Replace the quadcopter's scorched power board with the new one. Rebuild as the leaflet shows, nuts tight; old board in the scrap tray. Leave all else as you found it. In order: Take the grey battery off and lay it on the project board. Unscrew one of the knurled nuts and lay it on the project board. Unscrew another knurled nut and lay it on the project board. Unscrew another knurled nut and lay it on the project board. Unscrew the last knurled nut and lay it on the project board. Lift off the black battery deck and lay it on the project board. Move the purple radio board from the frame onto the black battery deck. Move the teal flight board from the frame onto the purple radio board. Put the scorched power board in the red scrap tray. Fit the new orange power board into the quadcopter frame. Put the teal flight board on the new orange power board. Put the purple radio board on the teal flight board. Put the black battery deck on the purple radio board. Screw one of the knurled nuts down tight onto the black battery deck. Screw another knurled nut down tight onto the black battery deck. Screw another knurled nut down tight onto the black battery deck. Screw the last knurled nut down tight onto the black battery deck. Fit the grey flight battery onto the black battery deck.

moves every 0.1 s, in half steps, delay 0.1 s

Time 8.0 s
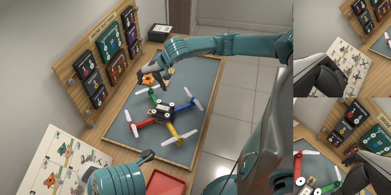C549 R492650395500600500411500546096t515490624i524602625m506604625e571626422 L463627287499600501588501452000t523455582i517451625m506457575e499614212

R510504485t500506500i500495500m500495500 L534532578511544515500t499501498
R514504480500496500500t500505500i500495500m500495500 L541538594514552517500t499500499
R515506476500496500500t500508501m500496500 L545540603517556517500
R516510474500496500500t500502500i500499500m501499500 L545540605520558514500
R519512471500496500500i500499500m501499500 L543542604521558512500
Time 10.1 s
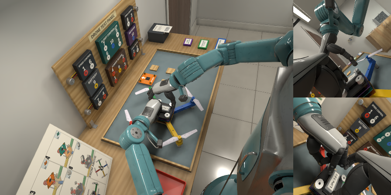C549 R501663380500600500408500538077t515501624i524592625m507593625e575635419 L498665372523581554469559425000t521456580i517452625m506457574e503650264

Re498488509
Re495468519
Re492454525
Re489448525
Re489448522
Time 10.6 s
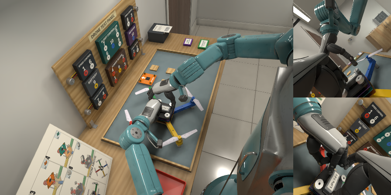C549 R501663380500600500408500538077t515501624i524592625m507593625e574630422 L498665372523581554469559425000t521456580i517452625m506457574e503650264

Re493458515
R500500500
hold
hold
hold
hold
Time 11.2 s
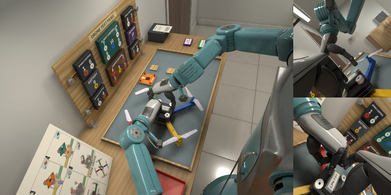C549 R501663380500600500408500538077t515501624i524592625m507593625e573622426 L498665372523581554469559425000t521456580i517452625m506457574e503650264

Le490492497
Le472474487
L500500500e460458482
Le459452484
Le462452489
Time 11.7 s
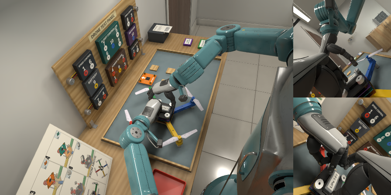C549 R501663380500600500408500538077t515501624i524592625m507593625e573622426 L498665372523581554469559425000t521456580i517452625m506457574e496642261

Le467454493
Le470454496
Le473456498
Le476456501
L500500500e483468504
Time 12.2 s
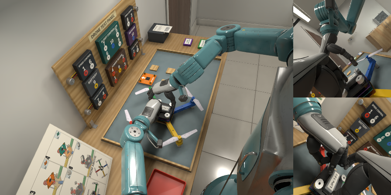C549 R501663380500600500408500538077t515501624i524592625m507593625e573622426 L498665372523581554469559425000t521456580i517452625m506457574e489632260

hold
hold
hold
R500498500 L500498500
Re495502503 Le493500499
R500498500e492508506 Le487502497
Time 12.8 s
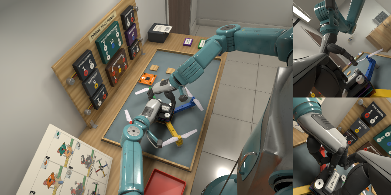C549 R501662380500600500408500538077t515501624i524592625m507593625e572622426 L498664372523581555469559425000t521456580i517452625m506457574e487628260

Re489514507 Le484506497
Re488516505 L500496500e483506496
R500496500e486520507 Le480508496
Re482522509 Le477508496
Re479526509 Le476508498
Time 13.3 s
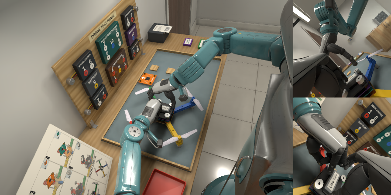C549 R502662380500600500408500538077t515501624i524592625m507593625e569627428 L498665372523581554469559425000t521456580i517452625m506457574e482630259

Re478526508 Le476508498
Re478526508 Le476508498
R500500500e476524506 Le477508499
Re478522505 Le480506499
Re481520505 L500500500e482506500
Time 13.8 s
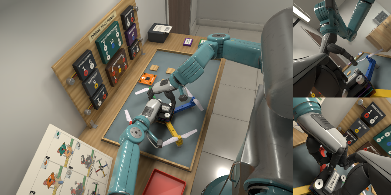C549 R501662380500600500408500538077t515501624i524592625m507593625e563634430 L498665372523581554469559425000t521456580i517452625m506457574e475632258

R500500500e482518503 Le486506501
R500502500e486514501 Le489504501
Re490510502 L500502500
R500502500
hold
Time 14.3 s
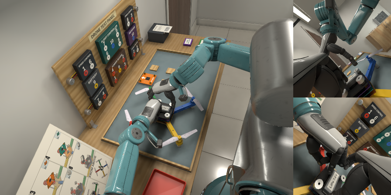C549 R501662380500600500408500538077t515501624i524592625m507593625e560637431 L498665372523581554469559425000t521456580i517452625m506457574e473632258

hold
hold
R500502500
hold
R500504500t500501500 L500506500
R500514500t500509501i500496501m500496500 L500520500
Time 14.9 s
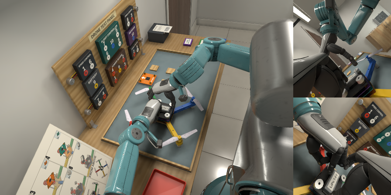C549 R501663380500600500408500538077t515501624i524592625m507593625e560637431 L498665372523581554469559425000t521456580i517452625m506457574e473633258

R501522498t500502500i500499500m500498500 L500530500
R501524498t500507500i500497500m500497500 L500534500499500502500
R500522500t500516499i499492500m500492499 L500530500
R500520500t500499500i500501500m500499500 L500522500
R500514500i500501500m500501500 L498514499
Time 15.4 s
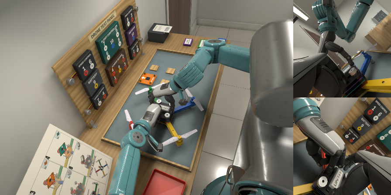C549 R502668380500600500408500538060t515511625i523586626m507586625e561640431 L498672372522581554469558425000t521456580i517451625m506457574e474638258

R500510500t500491500
Rm500502500
Rt500498500 Li500502499
Rt500505500i500497500m500495500
Rt500511500i500491500m500489500 Li500503499
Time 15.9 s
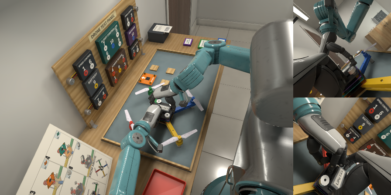C549 R502670379500600500408500538071t515503625i524589626m507590625e562641431 L498673372522581554469559425000t521456580i517450625m506457574e474639258

Rt500511500i500490500m500488500 Li501506498
Rt500510500i500489500m500499500
Rt500503500i500499500m500498500 Li501504499
Rt501516498i499494499m499492498
Rt502529494i499487498m499484496 L500508500
R500500500t502533493i499483498m499482496
Rt502534492i499481498m500480496
Li500503499
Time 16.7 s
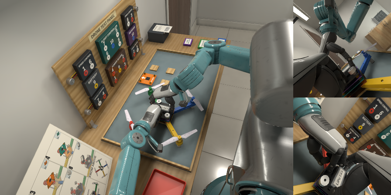C549 R502670380500600500408500538056t515513625i524583625m506584625e562641431 L498673372522581554469559425000t521456580i517452625m506457574e474639258

hold
Rm499480495
hold
R500498500 Li500504499
R500494500 L498512499
R500490500 L500516497
R500486500 L500520497
R500482500 L500524497
R499488502 L498526499i501506498
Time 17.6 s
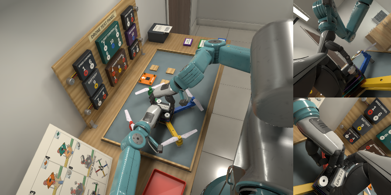C549 R502667379500600500408500538056t515513625i524583626m506583625e561640430 L498673372522580555469559426000t521456580i517449625m506457574e474640258

R497490503 L498526499
R497490503e495482503 L500526500
R499488502e496474505 L500524500i501509497
R499486502e496474505 L500518503i502510497
R499488502e497480503 L500516503i502511496
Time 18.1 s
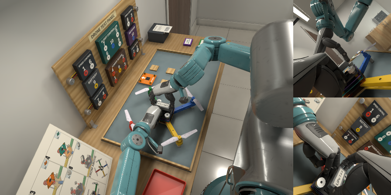C549 R502664379500600500408500538056t515513625i524583626m506583625e560635431 L497673372522580555469559426000t521456580i517449625m506457574e474640258

Li502511496
hold
Li502511496
hold
Li502511496
Li501511496
L501518498
Li501511496
R496502502
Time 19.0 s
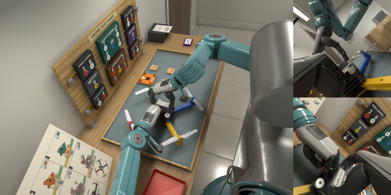C549 R502663380500600500408500538056t515513625i524583626m506583625e560634432 L498673372522580555469559426000t521456580i517452625m506457574e474640258

hold
R499500502
R500500503t502532493i498483498m500482496 L500516497i501509497
R512500523t502527495i498486499m500484497 L500504497
R529500550t502524496i499487499m500486498 L498486496
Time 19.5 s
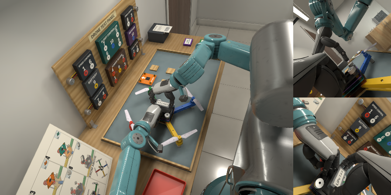C549 R502663380500600500408500538056t515513625i524583626m507583625e562634433 L498673372522581555469559426000t521456580i517452624m506457574e474639258

R545498580t501522497i499488499 L499466486496500502500
R558498598t501520497i499489499m500487498 L499448473493500502500i500503499e491434479
R564498608t501519497m500488497 L496452455488500505500i500498501e495422465
R564498611i499491499 L493462437484500507500i499496501e503426453
R564500608t501519497 L492472425481502507500i499497501e508436447
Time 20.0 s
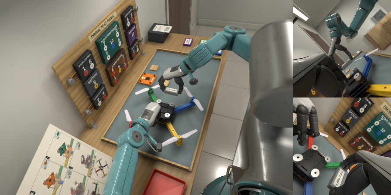C549 R516663404500600500408500538057t515511625i523583625m507583625e595631445 L497663364519585549467553421000t521456580i518457623m506457574e473623250

R564500608m500490498 L492478423478502508500
R564500611t501518498 L493480421478500508500i499496501
R564498611 L491480420478500508500i500498501
R564498608 L491482420477500509500
R562500609500502497500t500518498i499493500m499491499 L490482421477502509500e526470447
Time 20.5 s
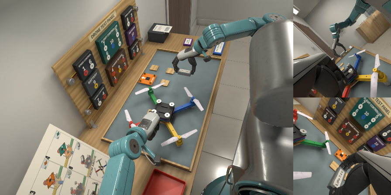C549 R533663434500600500408500538057t516511624i523582625m507582625e629621441 L494657342513594532464534413000t521456580i518454624m506457574e478611234

R562506609 L490480421478502508500i499498501e528474451
R562516604 L491480420478500508500e530482452
R547552578 L491482420477500509500e531486453
R528588547 L492482423477500509500
R513596522 L492484428481502507500
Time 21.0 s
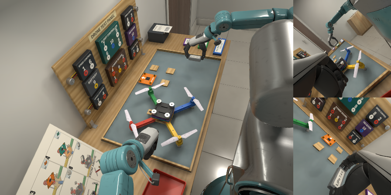C549 R548670459501600499408501539057t515511624i523583626m506583626e641615436 L491652320504599512462513408000t521456580i517453624m506457574e486607221

R503584505 L492486438482502506500
R498558499 L493488455486500504500
R498534499t501514499i500494500m500492499 L497492472492500504500
R500514500t500505500i500498500m500497500 L499498486496500502500
Rt500499500i500501500m500501500
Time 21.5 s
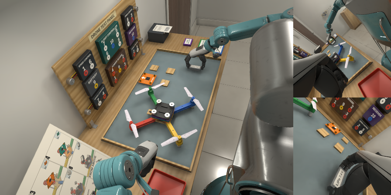C549 R549687460501600499408501539057t515511624i523583626m506583626e639617437 L490649307500600501462501408000t521456580i517453624m506457574e490607215

Rt500499500i500501500m500501500
Rt500499500i500502500m500502500
R500500500499500502500t500498500i500503500m500502500
Rt500495500i500505500m500505500
Rt500494500i500505500m500505500
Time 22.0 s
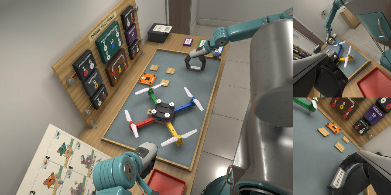C549 R549687460500600499408501539063t515508624i523586626m506586626e639617437 L490649306500600500462500408000t521456580i517453624m506457574e490607215

Rt500496500i500503500
hold
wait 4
R501498498
hold
hold
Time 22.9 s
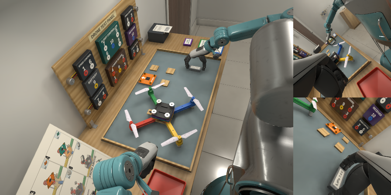C549 R549687460500600499408501539072t515503625i523590626m506590626e639617437 L490649306500600500462500408000t521456580i517453624m506457574e490607215

hold
R500474500
R500444500e511496493
R500424500e515496492
R497418495500502500500t500502500i501499500m500497500
R482424475500514500500t500508500i501493500m500492500
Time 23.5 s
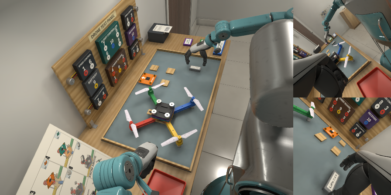C549 R549674460500600499408500539072t515503625i523590626m506590626e641615435 L490649306500600500462500408000t521456580i517453624m506457574e490607215

R466440448500528500500t500512500i500490500m500488500
R448466422501540498500t500511500i500490500m500488500
R436490408501550498500t500510500i500489500m500487500
R432500404500554500500t500510500i500489500m500494500
R432502401499556502500i500494500m500495500
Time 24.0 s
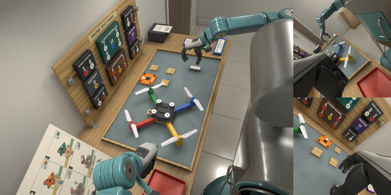C549 R539664444501600500422501563047t515516625i524578626m506576626e630621441 L490649306500600500462500408000t521456580i517453624m506457574e490607215

R433502400500556500500t500503500i500496500e315554515
R434504401500556500500i500498499m500497499e312524494
R439502410500550500500t500505499i500496499m500496499e332472480
R446502418501542498500t500501500i500499500m500500499e359426469
R449502421501544498500t500501500m500501500e371410455
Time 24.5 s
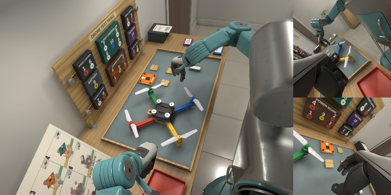C549 R519664416499600499465500594030t515524624i524569625m506569625e577624442 L490649306500600500462500408000t521456580i517453624m506457574e490608216

R443500413500550500500e366412427
R436502405500554500500e370432409
R433502400500554500500e381450393
R433504400500554500500e397456380
R435502404499552502500e416458375
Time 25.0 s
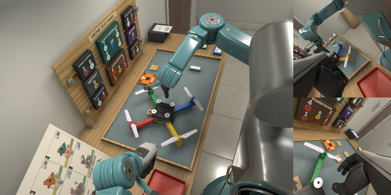C549 R503665392501600501512499599032t515524624i524570626m506570625e544606416 L490649306500600500462500408000t521456580i517453624m506457574e490608216

R446502415499544502500e437466382
R460502438499532502500e462476411
R475500464499518502500e480490446
R489500485499508502500e492496478
hold
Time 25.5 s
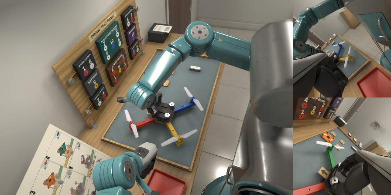C549 R492665375500600501542499591032t515524624i524570626m506570625e534601396 L490649306500600500462500408000t521456580i517453624m506457574e490608216

hold
hold
R501508498t500501500i500499500m500498500
R501518498
R502520501
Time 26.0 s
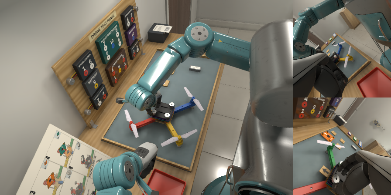C549 R492667375500600500543500590030t515524624i524569626m506569625e534602396 L490649306500600500462500408000t521456580i517453624m506457574e490608215

R502516501t500503500i500496500m500498500e496518505
R500510500t500505500i500494500m500495500e497514503
Rt500505500i500494500e499508502
Rt500505500i500494500m500495500
Rt500504500m500495500
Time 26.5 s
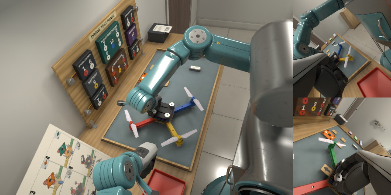C549 R492669375500600500543500590020t515529624i524564626m506564625e534604396 L490649306500600500462500408000t521456580i517453624m506457574e490608215

Rt500500499i500498500m501500500
Rt500503499i499497499m500499499
Rt501508497i499495498m500498498
R500500500500492500500t501508498
R500500500500452500500t500506499e514464509
R500498500500408500500t500506499m500497500
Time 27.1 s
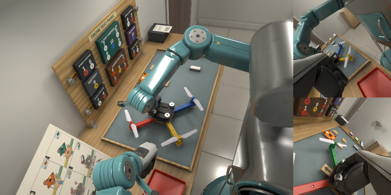C549 R492670375500600500536500593015t515532624i524562625m506562624e534604397 L490649306500600500462500408000t521456580i517453624m506457574e490608215

R502498501500388500500t500507498i499494498
R502500501500384500500t501509498m500496499
R500500500500384500500t501510497i499493498
R500500500500384500500t501511497e560488578
R502500501500384500500
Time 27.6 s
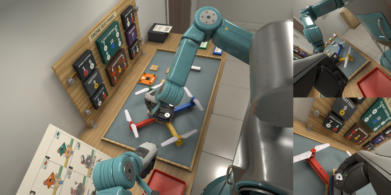C549 R492670375500600500438500578015t515532624i524561625m506561625e544596410 L490649306500600500462500408000t521456580i517453624m506457574e490608215

R503498500498384499500e574508580
R503500500500390497500
R500500500500396500500e559512552
R500500500500410500500 L500500500
R499500502498424499500
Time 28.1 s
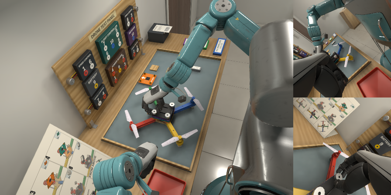C549 R492670376500600501401500488014t515532624i524562626m506561625e561597429 L490649306500600500462500408000t521456580i517453624m506457574e490608215

R499500502498432499500
R499500502499436502500
R499500502500434500500e499560517
R499500502500430500500e493590518
R500500500500426500500e482598506
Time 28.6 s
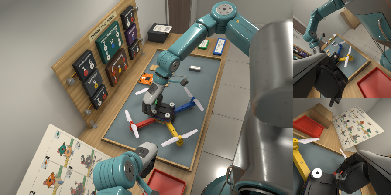C549 R492669376500600500427501432014t515532624i524562626m506561625e565604434 L490649306500600500462500408000t521456580i517453624m506457574e490608216

R499500502502412501500e463592485
R499500502501396498500
R499500502500386500500
R500500500500382500500
R500500500500382500500e417492412
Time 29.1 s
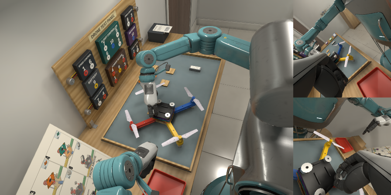C549 R492669376500600500520500402014t515533624i524562626m506561625e549624423 L490649307500600500462500408000t521456580i517453624m506457574e490607216

R500500500502382501500
R500500500502382501500e434482401
R500500500503382500500e446468403
R500500500503384500500e459450411
R499500502503386500500t500508498e476442425
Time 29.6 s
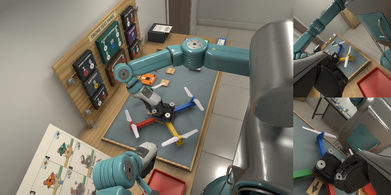C549 R492669375500600499596499472014t516532624i524562626m506561624e532617398 L490649307500600500462500408000t521456580i517453624m506457574e490608216

R500498503502418501500t500503499i499497499m500499499
R499498504503460503500t500499500i500501500m500501500
R499498504503524503500t500499500
R499498504502582501500t500499500i500502500m500502500e510522537
R499498504500612500500t500498500i500502500m500502500
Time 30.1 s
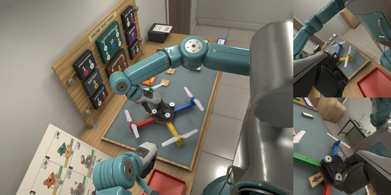C549 R492669375499600500598501482018t515531624i524563626m507563625e532614397 L490649306500600500462500408000t521456580i517453624m506457574e490607216

R500500503500618500500t500495500i500505500m500504500
R500500503500618500500t500495500i500505500m500505500
R500498503500618500500t500496500m500505500
R502498501500618500500m500503500e577492598
R503500500499618502500t500498500
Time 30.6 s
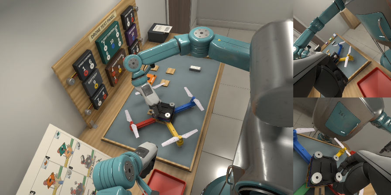C549 R491669376500600502529501404029t515526624i524569626m507569625e547616421 L490649307500600500462500408000t521456580i517453624m506457574e490608215

R503500500499616502500e588468576
R503500500499614502500
R503498500497600503500e561440533
R503500497497580503500
R501500498499570502500
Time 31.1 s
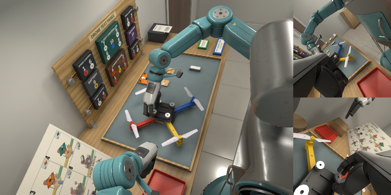C549 R492669376500600501438501421030t515524624i524569626m507570625e564603433 L490649307500600500462500408000t521456580i517453624m506457574e490607216

R501500498498566499500
R501498498498562499500
R503500500500560500500e496450473
R501502498500558500500e495498496
R501502498500564500500e489532509
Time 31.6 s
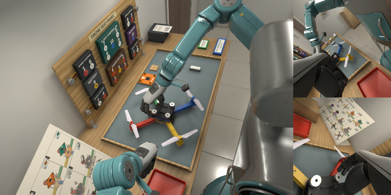C549 R492669375501600501406501467030t515524624i524569626m507570625e564591428 L490649306500600500462500408000t521456580i517453624m506457574e490607216

R498500499500586500500e472548503 Le500500500
R497498500499608502500
R496498499500618503500
R497498497502618501500e424490423
R498500499500618500500
